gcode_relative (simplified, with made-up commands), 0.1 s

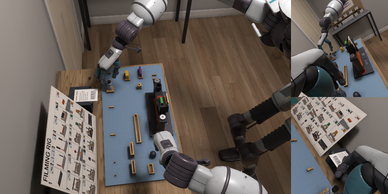R 873 -181 111, 6 4 -100, 87 49 7, 37, tips 21 29 153, 34 87 154, 9 87 155. L 688 286 190, 5 -21 -98, -21 95 -21, 10, tips 22 -43 153, 33 -73 155, 9 -73 154. Base. Camera 828 760 1167, -9 -60 -79, -99 13 1

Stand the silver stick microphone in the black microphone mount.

T1 G91 G1 X-0.3 Y-0.2 Z-7.7 A0.0 B0.0 C0.0 S37.6
T2 G91 G1 X0.0 Y0.0 Z0.0 A0.0 B0.0 C0.0 S10.0
